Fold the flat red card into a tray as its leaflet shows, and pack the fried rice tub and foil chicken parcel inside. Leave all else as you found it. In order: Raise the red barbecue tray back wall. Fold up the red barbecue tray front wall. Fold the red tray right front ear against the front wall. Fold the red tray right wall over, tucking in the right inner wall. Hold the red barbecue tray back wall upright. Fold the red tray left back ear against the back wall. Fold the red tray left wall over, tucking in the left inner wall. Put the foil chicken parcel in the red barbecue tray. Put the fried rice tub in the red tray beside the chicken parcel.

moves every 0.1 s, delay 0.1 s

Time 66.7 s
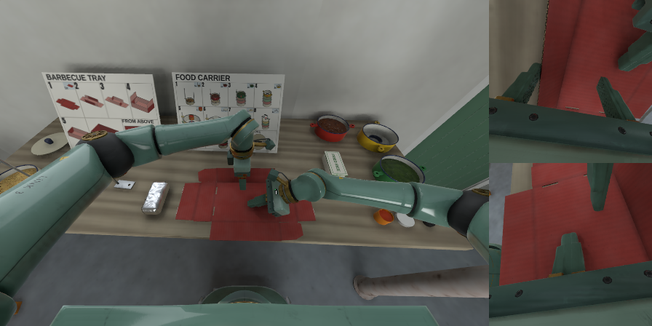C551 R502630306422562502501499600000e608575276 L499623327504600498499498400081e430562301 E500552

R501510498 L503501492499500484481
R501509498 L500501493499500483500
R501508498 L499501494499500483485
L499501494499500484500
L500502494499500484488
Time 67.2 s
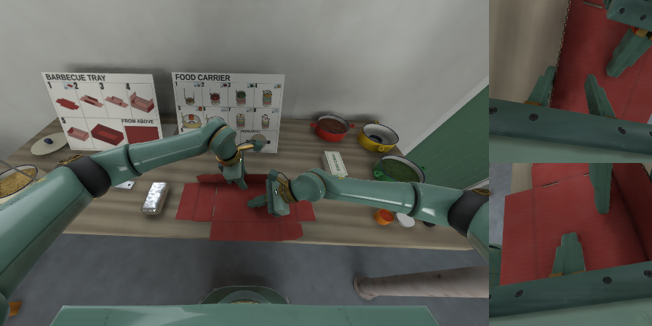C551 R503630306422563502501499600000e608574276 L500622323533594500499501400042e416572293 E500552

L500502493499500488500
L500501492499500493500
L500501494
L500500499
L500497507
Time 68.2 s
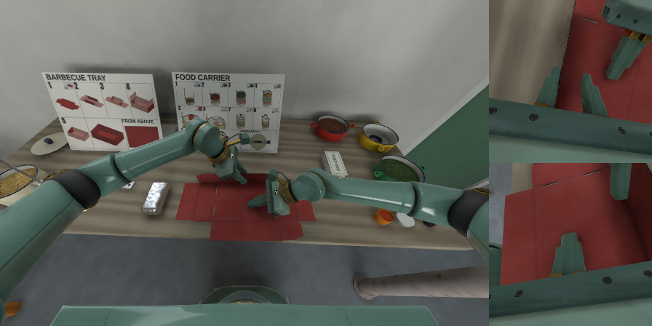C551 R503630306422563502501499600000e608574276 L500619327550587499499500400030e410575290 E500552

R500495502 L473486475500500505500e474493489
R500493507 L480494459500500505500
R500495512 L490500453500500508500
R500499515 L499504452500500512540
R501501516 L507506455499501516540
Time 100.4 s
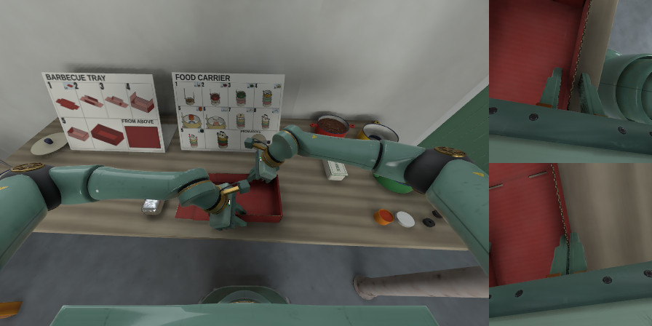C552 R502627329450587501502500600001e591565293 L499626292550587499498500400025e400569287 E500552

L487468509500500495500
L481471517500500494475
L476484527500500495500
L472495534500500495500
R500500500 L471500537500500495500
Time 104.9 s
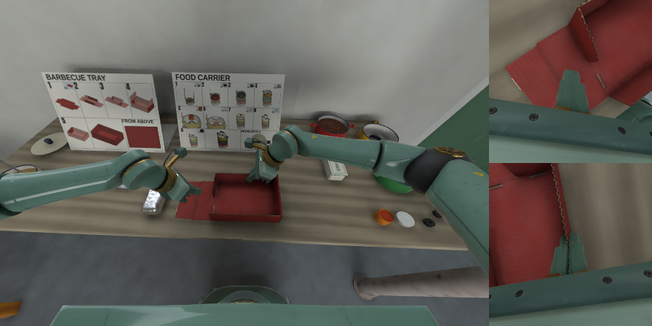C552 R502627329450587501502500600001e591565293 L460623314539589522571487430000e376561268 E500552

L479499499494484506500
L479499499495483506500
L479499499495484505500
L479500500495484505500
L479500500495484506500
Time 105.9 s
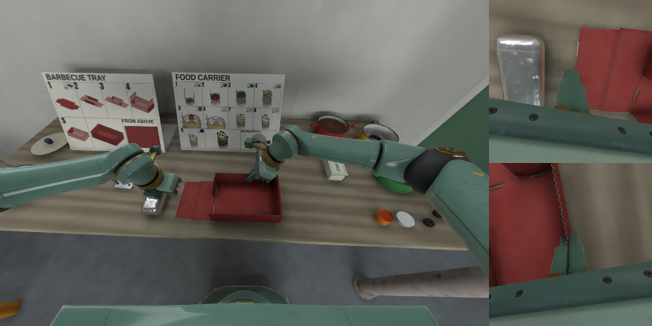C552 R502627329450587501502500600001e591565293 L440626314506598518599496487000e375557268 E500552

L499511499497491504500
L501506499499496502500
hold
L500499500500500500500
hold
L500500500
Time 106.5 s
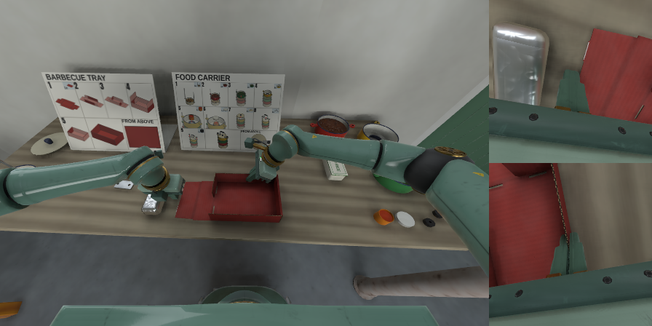C552 R502627329450587501502500600001e591565293 L440630313500599514600500498000e378560271 E500552

L500502500
L500504501
L501504501
L501504500
L500504500
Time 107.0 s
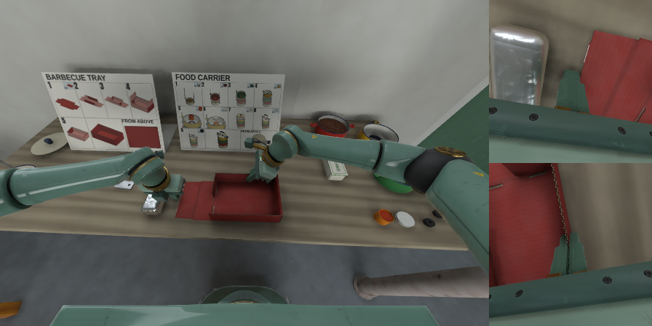C552 R502627329450587501502500600001e591565293 L440632314500599514600500498000e378561271 E500552

L499504500
L500504499
L500500500
hold
hold
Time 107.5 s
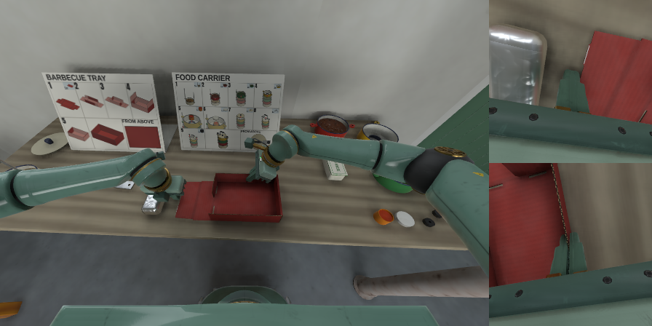C552 R502627329450587501502500600001e591565293 L440633314500599514600500498000e379561271 E500552

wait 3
L501500499
L503500499
L506500499
L506500500
L504500500
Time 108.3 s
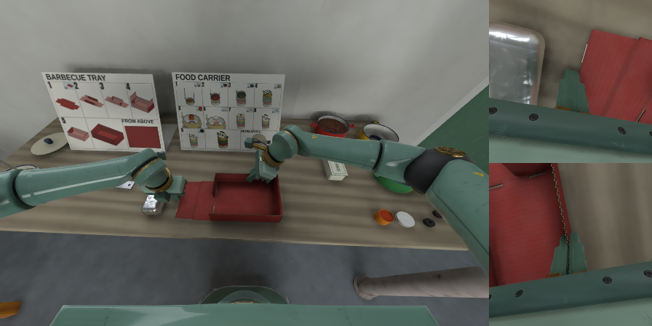C552 R502627329450587501502500600001e591565293 L441633314500599514600500498000e379562272 E500552

hold
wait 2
L503499500
L503498500500500498500
L503497500500500497500
L502494500500500494500
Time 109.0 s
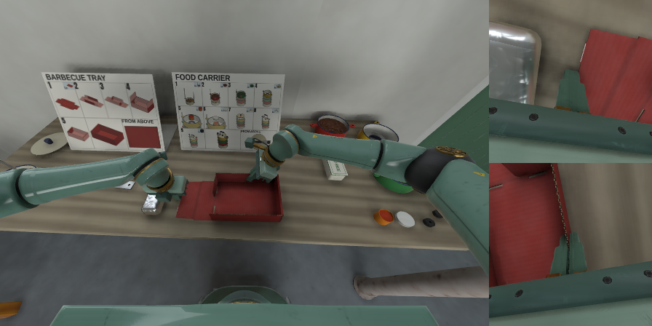C552 R502627329450587501502500600001e591564293 L442632314500599514600500499000e379562272 E500552

L503492500500500491500
L504489500501500490500
L506486500501500491500
L508486500500500492500
L508487500500500494500
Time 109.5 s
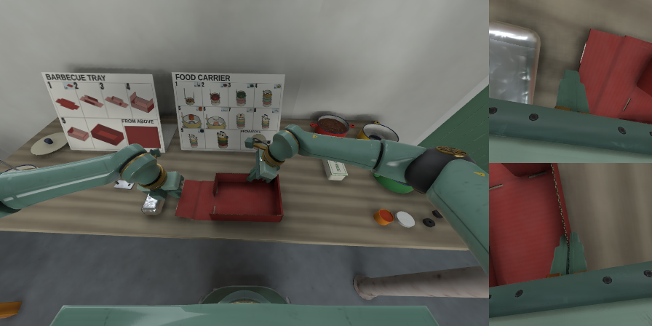C552 R502627329451587501502500600001e591564293 L443628314513598514599487499000e376560268 E500552

L509488500
L508491500
L500501500500500502500
L492511500500500505500
L490515500501500507500
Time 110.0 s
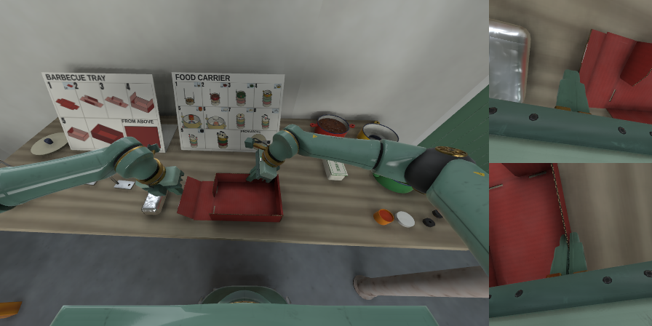C552 R502627329451587501502500600001e591564293 L445624314517598513599483499000e375559268 E500552

L491515500501500508500
L491512500500500508500
L492508500500500507500
L496506499500500505500
L501506499500500503500
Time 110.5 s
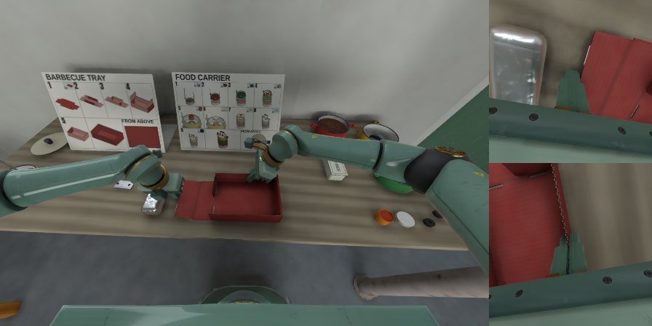C552 R502627329450587501502500600001e591564293 L440630314503599514600497499000e377561270 E500552

L505504499500500502500
L507501499
L505499500
L503497500
L503493500
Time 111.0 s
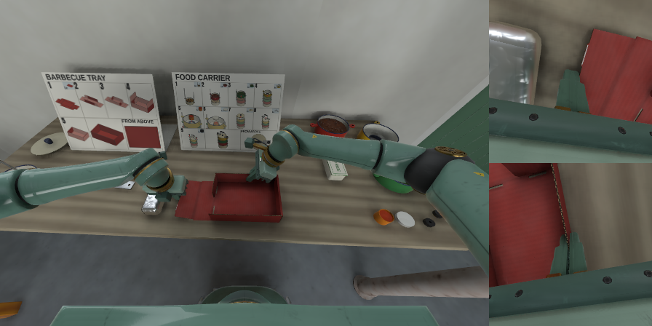C552 R502627329450587501502500600001e591564293 L442632314500599514600500499000e380562272 E500552

L504488500
L506483500
L509479499500500499500
L512477500500500496500
L515477500500500492500
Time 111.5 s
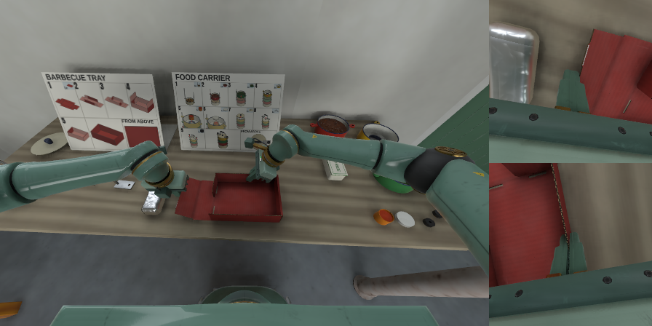C552 R502627329450587501502500600001e591564293 L444625314500599514600500499000e380559274 E500552

L517480500500500487500
L517484499500500483500
L513489499500500481500
L510494500500500481514
L508498500500500481500
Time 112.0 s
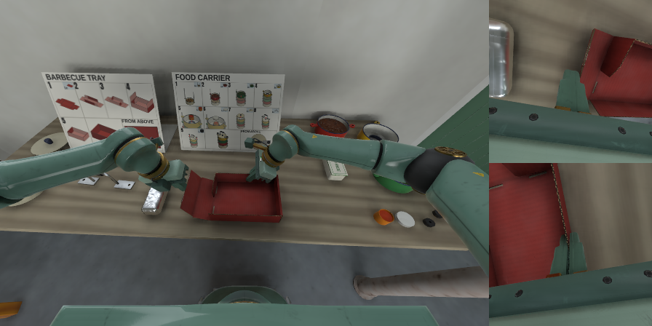C552 R502627329450587501502500600001e591565293 L452616314525596513597475499000e376559269 E500552

L508501500500500481524
L508503499500500481500
L509505499500500481512
L510507499500500482500
L511508500500500483511
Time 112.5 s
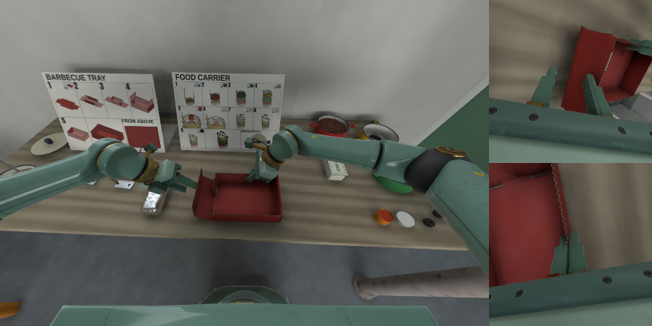C552 R502627329450587501502500600001e591565293 L457616314557581513582443499039e372563259 E500552

L514506500500499488500e502508498
L518504499
L520502499500500499500
L520501499
L519500499
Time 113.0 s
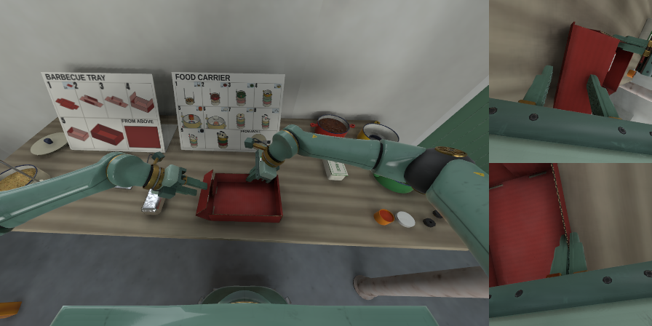C552 R502626329450587501502500600001e591564293 L465619313570570513571429500050e373567259 E500552

L519499499
L519497499
L517497499
L510498500
hold
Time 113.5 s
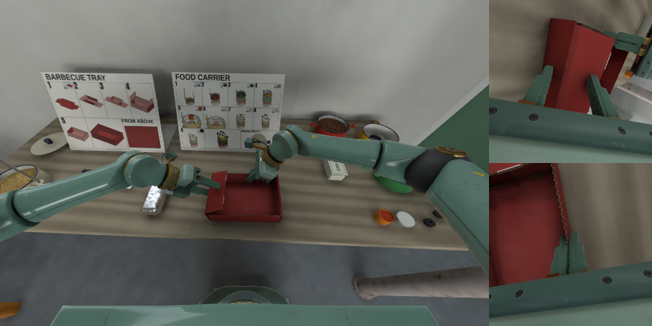C552 R502626329450587501502500600001e591564293 L475618313570570513571430500050e378571264 E500552

hold
L500500499
L500500499500500501500
L502502499500500507500
L505503499500501514497
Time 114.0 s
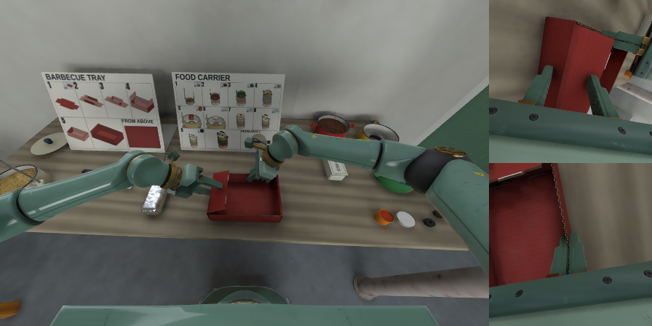C552 R502626329450587501502500600001e591564293 L476618313570571513571430500050e379572265 E500552

L505503500500501517497
L502503500501500517500
L501504499501500517500
L501506499500500518497
L501507500500500518500
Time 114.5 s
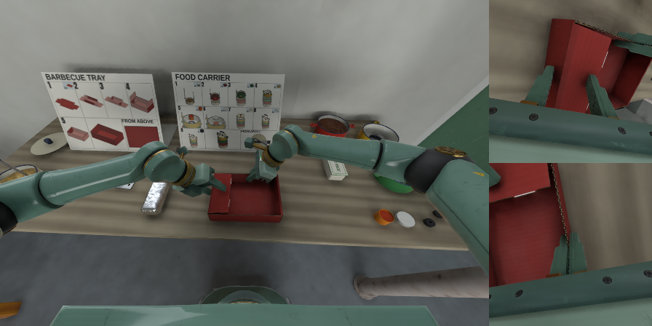C552 R502626329450587501502500600001e591564293 L478620313547587513588453499047e386569276 E500552

L500508500500500517497
L499509500500500517500
L498509500500500517494
L497508500500500516500
L497507499500500513492
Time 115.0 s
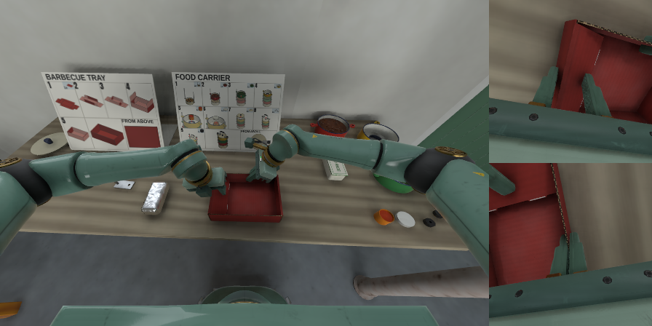C552 R502626329450587501502500600001e591564293 L477624313516598514599484499035e398565288 E500552

L495504499501500510500
L496503499500500506490
L495501500500500503493
L496499500500500500491
L497498500500500500479
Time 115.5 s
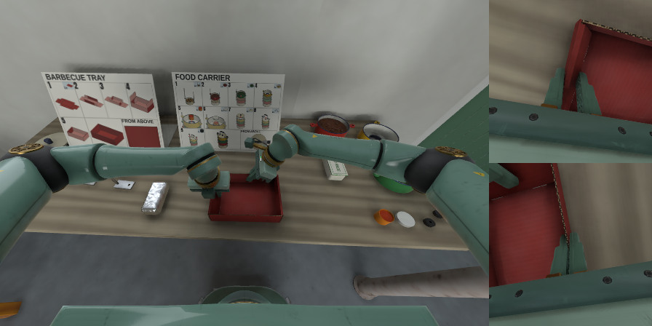C552 R502626329450587501502500600001e591564293 L475626313500599514600500498021e404562293 E500552

L498497499
hold
hold
hold
L501498500500499499508
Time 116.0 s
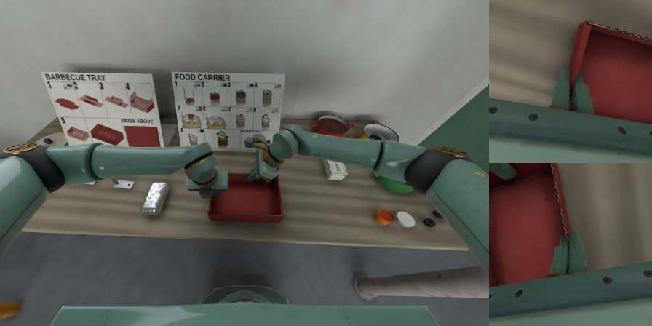C552 R502626329450587500502500600001e591564293 L474626313500599514600501498006e403561292 E500552

hold
L501500500
L502502500
L501503500500500500500
L501504500
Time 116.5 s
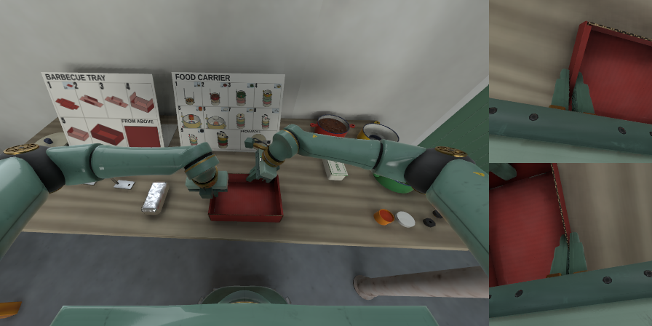C552 R502626329450587501502500600001e591564293 L474626313500599514600500499006e403562292 E500552

L501506500
L501507500500500500508
hold
hold
hold
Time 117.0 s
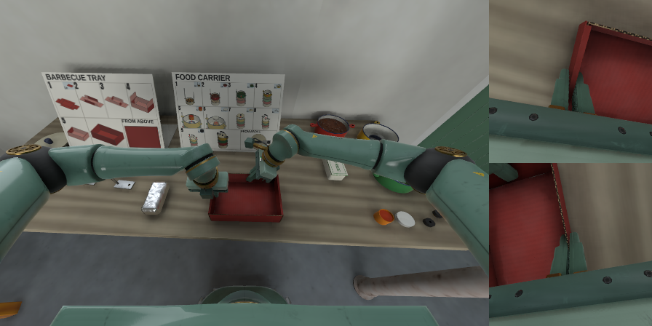C552 R502627329450587501502500600001e591564293 L474627313500599514600501498007e403562292 E500552

hold
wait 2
R499499500500500500527 L501503499500499499522
hold
L501502500500500500500
hold
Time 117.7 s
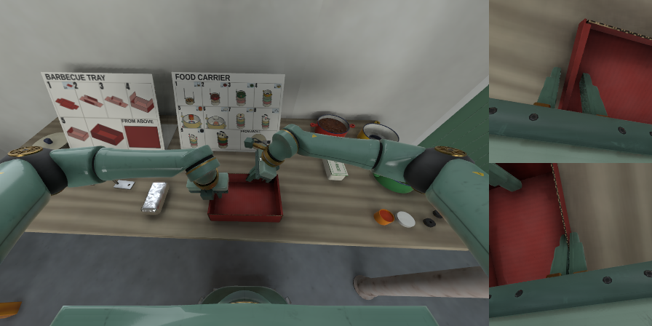C552 R502626329450587500501500600001e591564293 L474628313500599514600500499028e403563292 E500552

hold
R500500499
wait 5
L499499499
hold
hold
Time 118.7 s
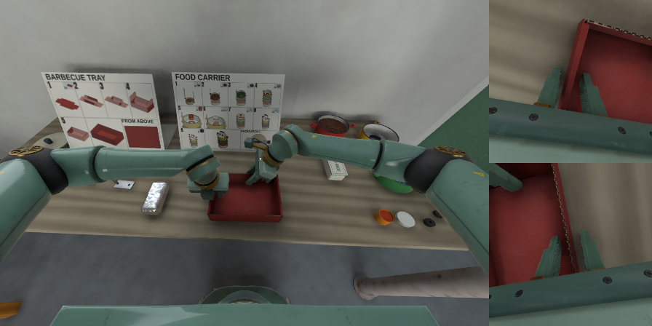C552 R502626329450587501502500600028e591564293 L474628313500599514600500499028e403563292 E500552

hold
R500498500 L501498499
R500492500e500493498 L501493499e500491499
R500485499501500500500e499486495 L500485500501500500500e501484496
R500479499e498480494 L500479500e501479493
R500476499e497477495 L500476498e501477493
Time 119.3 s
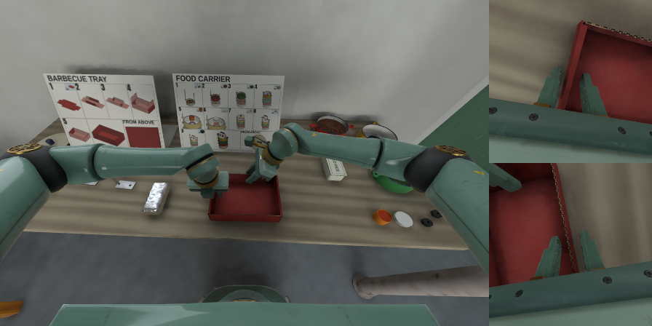C552 R502626330450587501502500600028e591564293 L474627314500599514600500499028e403562292 E500552

R500473500e498475495 L500473500e500475494
R500474500e498476495 L499475500e500476494
R500477499e498477495 L500478499e501477494
R500479499e497478495 L500479499e501478494
R500480499e497479495 L500480499e501479494
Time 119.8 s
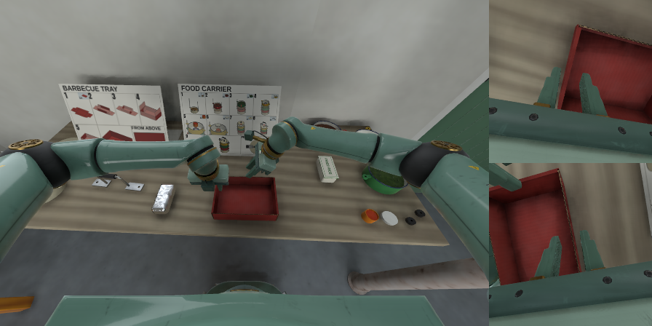C552 R502624335450587501502499600028e589563296 L474626320500599515600500499028e404561294 E500552

R500478500e497477496 L500478500e501478495
R500479500e497478496 L500479500e501478495
R500480500e497479496 L500480499e501478495
R500480500e497479496 L500480499e501479495
R500479499e497478496 L500479500e501479496
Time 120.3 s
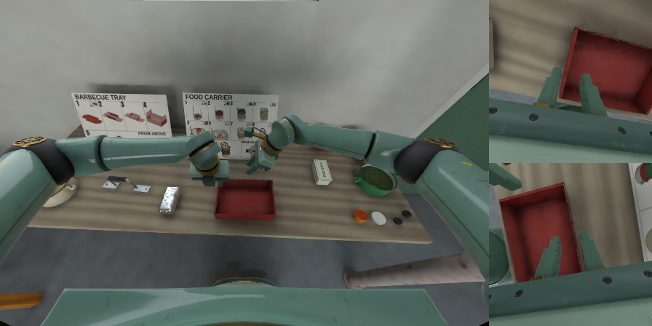C552 R502625339450587501502500600028e587563298 L474627324500599515600500499028e405561296 E500552

R500480499e497479496 L500480500e501479496
R500483500e496480496 L500483499e502480496
R500490500e496485497 L500489499e502486496
Le501494498
hold
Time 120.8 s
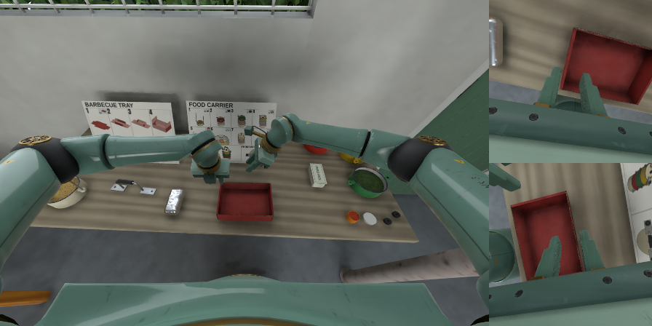C551 R502627343450587501502500600028e585563299 L474629327500599514600500499028e406561297 E500552

R501500500499501500500
hold
R500498499500500500500
R501497498 L499499499500501499540
R511495494501502501500 L496501500502504498540
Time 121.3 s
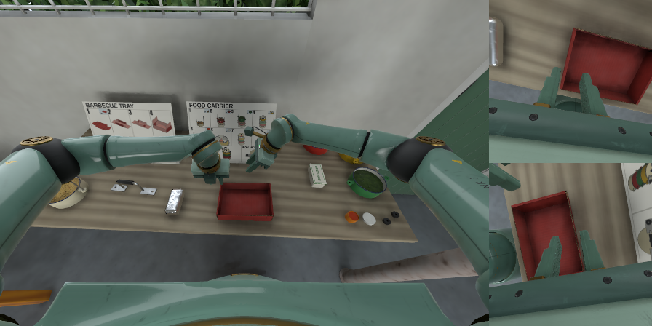C552 R502627343450587501502500600028e585563299 L474629327500599515600500499028e406562297 E500552

R522491489501504503500 L492503499504507497540
R532486484501505505500 L489505498507511496537
R538483480501506505500 L487506498509514495500
R542481479501506505500 L485506499509514494500
R542482479501506506500 L484506499509514494500
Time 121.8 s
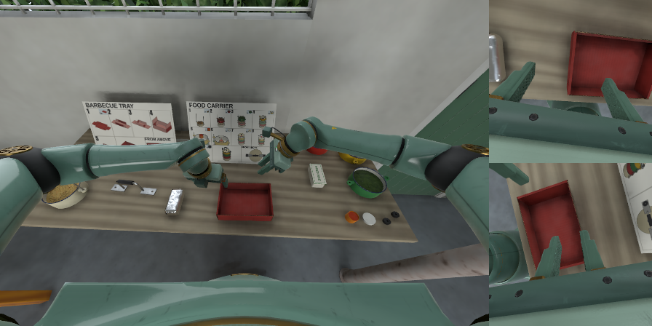C552 R515622336446584507510499599028e602562291 L469631327509597523598495482096e397563291 E500552

R542482479501506506500 L484506498509515494500
R542482478501506506500 L485506498509515494500
R542482478501507506500 L485506499509514493500
R542482479501507506500 L485507498509514493500
R542482479501506506500 L484507498509515494500
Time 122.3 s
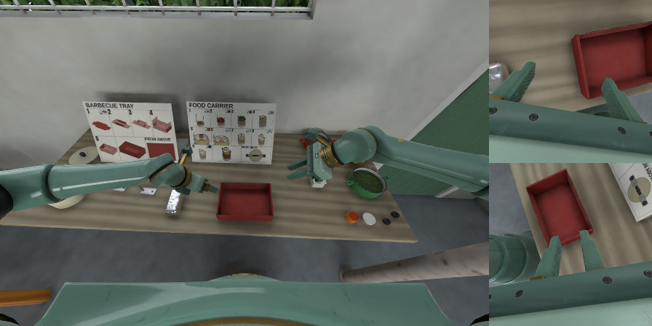C552 R538612325439577516523497597028e625556268 L461635327528590534589489455096e383564278 E500552

R543481479501506506500 L484506499509515494500
R543482479501507506500 L484506498509514494500
R543482479501507506500 L485506498509514494500
R543482479501507505500 L485506498509515493500
R541483480501506505500 L485506499509515493500
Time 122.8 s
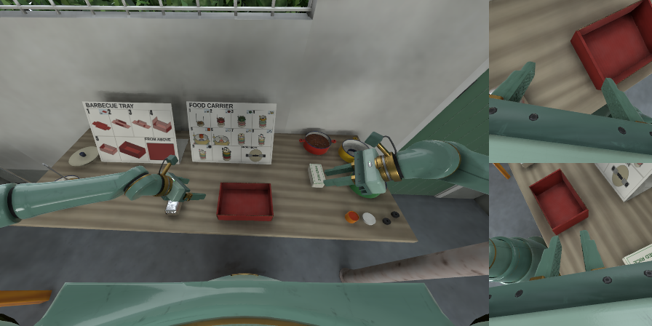C552 R561602313433570526535498594028e637544241 L453638326548579537571490430096e374563267 E500552

R530487485501504504500 L488504499508512495500
R520491491501503503500 L490503500506508497500
R514494493501502503500 L490504500505507497500
R511495494 L490505500506509497500e498510489
R506497497500501501500 L488505498507512496500e498521480
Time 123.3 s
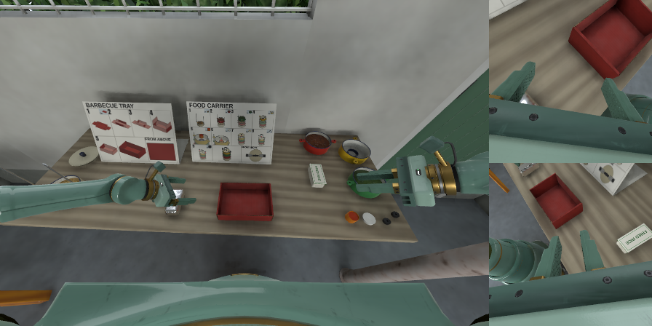C552 R576596306431565533543499590028e637533225 L446641325562570536554494416096e371559264 E500552

L487504497507509495500e498521479
R500500500 L488503496503499497500
L490503497499489501500
L491503497497484503500
L494502497497484502500
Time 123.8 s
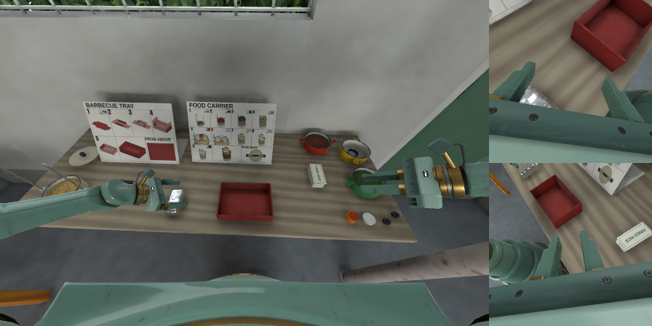C552 R578596305431564534544499590028e637533223 L440644324566565538551498414096e370564257 E500552

L494502497497485501500e503472524
L493502498497486501500
L490503497497486503500
L489504495496484503500e505486515
L489504495496483503500e503493508
